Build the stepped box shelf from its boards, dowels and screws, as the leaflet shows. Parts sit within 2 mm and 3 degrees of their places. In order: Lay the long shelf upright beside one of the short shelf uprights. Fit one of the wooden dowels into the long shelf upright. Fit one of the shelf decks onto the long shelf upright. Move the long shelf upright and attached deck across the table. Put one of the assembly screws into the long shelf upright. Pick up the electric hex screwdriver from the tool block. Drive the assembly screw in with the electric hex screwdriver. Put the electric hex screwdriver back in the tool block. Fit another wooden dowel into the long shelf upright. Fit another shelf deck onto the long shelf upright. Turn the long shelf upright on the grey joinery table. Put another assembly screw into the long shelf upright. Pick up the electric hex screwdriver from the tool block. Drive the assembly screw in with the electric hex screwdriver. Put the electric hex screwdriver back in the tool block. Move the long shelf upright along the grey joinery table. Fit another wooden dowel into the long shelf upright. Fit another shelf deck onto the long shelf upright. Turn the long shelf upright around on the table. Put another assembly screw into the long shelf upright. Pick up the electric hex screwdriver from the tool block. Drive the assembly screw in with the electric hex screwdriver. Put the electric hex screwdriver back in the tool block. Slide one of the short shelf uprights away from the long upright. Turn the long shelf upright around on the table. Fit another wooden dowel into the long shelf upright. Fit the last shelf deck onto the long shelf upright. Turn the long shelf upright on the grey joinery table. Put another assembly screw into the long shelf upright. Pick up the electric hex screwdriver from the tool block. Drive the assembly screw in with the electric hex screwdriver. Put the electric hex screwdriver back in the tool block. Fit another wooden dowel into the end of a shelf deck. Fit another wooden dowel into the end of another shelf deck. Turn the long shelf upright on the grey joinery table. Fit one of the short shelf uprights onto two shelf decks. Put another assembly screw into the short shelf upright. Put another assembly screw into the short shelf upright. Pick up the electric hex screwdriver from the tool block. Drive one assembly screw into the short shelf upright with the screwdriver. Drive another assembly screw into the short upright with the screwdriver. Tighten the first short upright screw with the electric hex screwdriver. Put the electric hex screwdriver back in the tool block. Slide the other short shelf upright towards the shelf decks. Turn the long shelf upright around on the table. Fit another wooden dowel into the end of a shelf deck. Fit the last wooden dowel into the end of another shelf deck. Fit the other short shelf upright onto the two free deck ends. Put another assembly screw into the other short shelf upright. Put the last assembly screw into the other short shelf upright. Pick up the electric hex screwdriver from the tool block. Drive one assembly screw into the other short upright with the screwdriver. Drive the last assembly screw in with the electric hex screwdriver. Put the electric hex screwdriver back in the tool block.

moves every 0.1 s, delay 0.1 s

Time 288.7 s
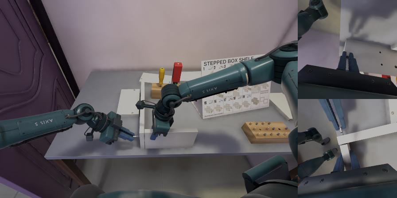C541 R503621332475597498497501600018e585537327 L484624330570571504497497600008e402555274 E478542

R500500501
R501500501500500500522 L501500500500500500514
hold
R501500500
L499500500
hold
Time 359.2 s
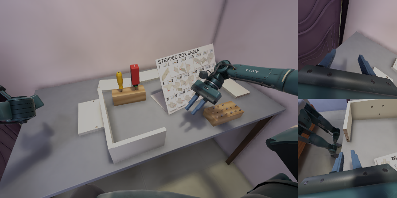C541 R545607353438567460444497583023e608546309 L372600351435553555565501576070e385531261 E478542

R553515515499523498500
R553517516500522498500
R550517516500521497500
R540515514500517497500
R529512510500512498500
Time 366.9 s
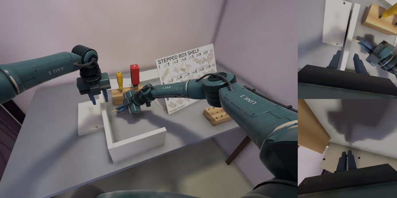C541 R457630376422562507531548418006e552560331 L447601360496599511594500535040e420536286 E478542

L500500500
hold
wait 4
L498511503
L497522507500499500500
L497530506
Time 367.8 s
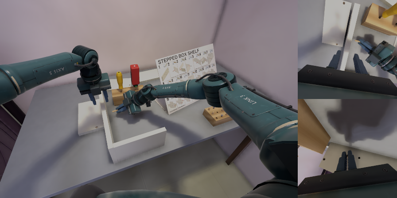C541 R457630376422562507531548418006e552560331 L447603361496599511594500535040e420537286 E478542

L499533503
L499535501
L500534501
L500529501
L500523500
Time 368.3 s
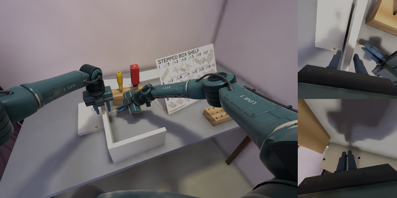C541 R457630376422562507531548418006e552560331 L446620362496599511593500536040e426548287 E478542

L500513500
hold
hold
hold
hold
L500500500500499500460
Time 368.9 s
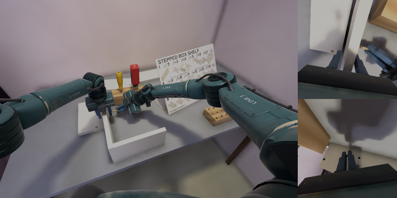C541 R457630376422562507531548418006e552560331 L446627363496599511593500536040e428551287 E478542

hold
hold
hold
hold
hold
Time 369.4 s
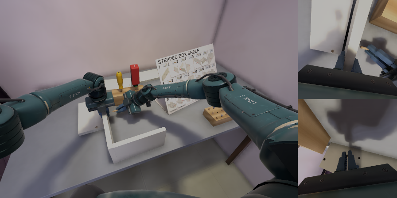C541 R457630376422562507531548418006e552560331 L446627363495599511593500537018e428551287 E478542

hold
hold
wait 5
R500503491
R500507483500499501500
R500508480
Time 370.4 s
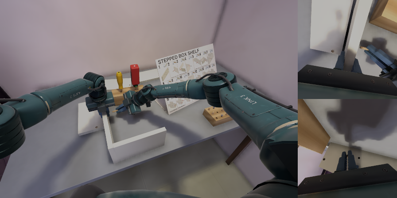C541 R457631375422562507531548418006e553560331 L446627363495599511593501537018e428551287 E478542

R499507482500499501500
R496505486
R493502492
R491500495
R492500497
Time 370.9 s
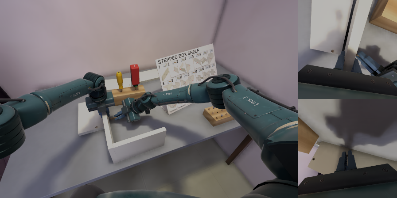C541 R456634367421561506532549419006e555561330 L446627363495599511593501537018e428551287 E478542

R495500499
R499500500
hold
hold
R498500499 L502500500
R496500498 L503500501501500498500
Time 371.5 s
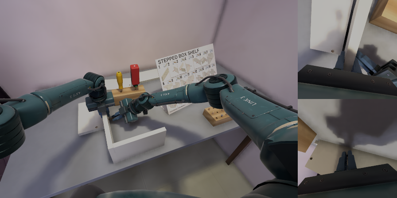C541 R454634366421561506532549419006e553561330 L446627363495599511593501537018e428551287 E478542

R494500498 L504500502501500497500
R493499498499499501500 L506500502
R492499497 L508500502502500496500
R490499496 L509500502
R489499495 L511500503502501495500
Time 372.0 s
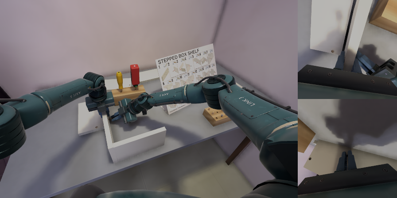C541 R452634365421561505532548419006e552562330 L446627363495599511593500537018e428552287 E478542

R489499495 L512500504503501494500
R489499495 L513500503
hold
hold
R493499496 L511500502502501495500
R495499497500499501500 L508500501501501497500
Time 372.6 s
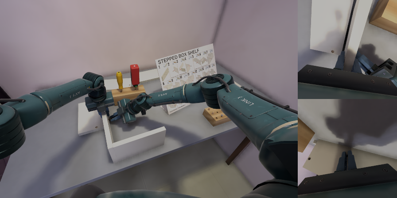C541 R451634365421562506532548419006e551561330 L446627363496599511593500537018e428552287 E478542

R497499497 L506500500501501498500
R499499498 L503500499501501499500
R501499499500500500500 L500500499500500500500
R503499501 L498500499500500501500
L497500499
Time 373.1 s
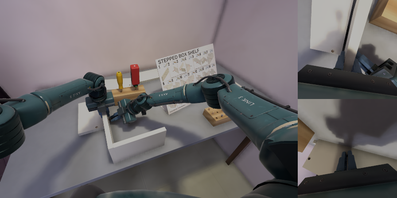C541 R452634365421561506532549419006e552561330 L447627363495599511593501537018e428551287 E478542

hold
hold
R501499501 L498500500
R500499501500500500517 L500500500500500500522
hold
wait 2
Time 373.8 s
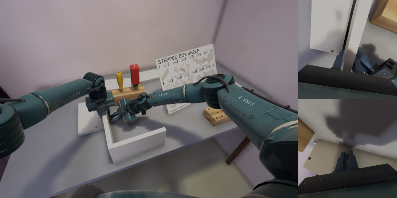C541 R452634365421561505532549419017e552561330 L446627362495599511593500537030e428551287 E478542

hold
hold
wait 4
R501500500 L500497500
R507497503 L500485500
R514492506 L500471500
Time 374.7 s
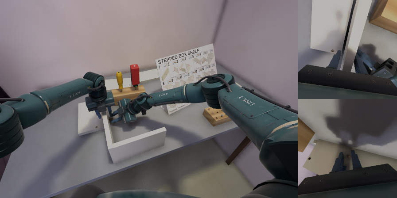C541 R452634365421561505532548419023e552561330 L446626362495599511593501537040e428551287 E478542

R517485507 L500458500
R517481506 L500452500
R513481505 L500457500500500499500
R509484504 L500469500
R505491502 L499484500
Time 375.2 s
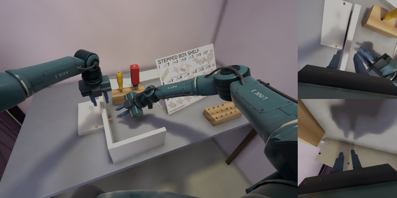C541 R460626369421561506532549419023e560555332 L447604363496599511593500537040e422539287 E478542

L500495500
hold
L500500500
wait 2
R501484505501502503500 L506487500502500494500
R502467511502503507500 L513472501503501486500
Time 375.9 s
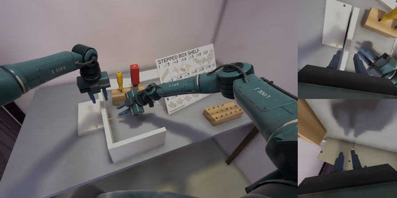C541 R461624369421561506532549419023e561553332 L447601362497599511593499537040e422537287 E478542

R504452518502504510500 L518458501505501479500
R505446521503505512500 L523451501505501474500
R505441524503506514500 L524448501506501471500
R506440524503507514500 L525449500506501470500
R507441524504507514500 L525454500506501470500
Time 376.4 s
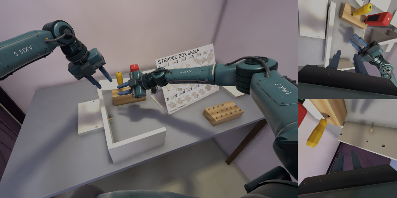C541 R464596380411543516513557419023e571548331 L458577363540589521583456533040e411533282 E478542

R507440525504507514500 L524459501506501471500
R507442526504507515500 L519469501505501477500
R507441526504507515500 L513479500504501483500
R509442526504507515500 L507489500502500491500
R508440526504507515500
